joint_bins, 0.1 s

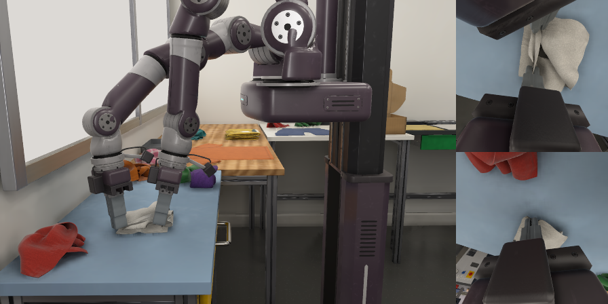R joints -43 83 13 34 6 53 -3, 431 187 823, -11 2 -99, 66 -74 -9, 2. L joints -12 11 96 68 -126 11 144, 343 168 822, 24 11 -96, 13 -99 -8, 2. Torso joints 805. Base. Camera 183 993 1136, 0 -98 -19, -100 0 -1

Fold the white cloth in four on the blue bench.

128 128 128 128 128 128 128 8 128 128 128 128 128 128 128 9 128 128 128 128
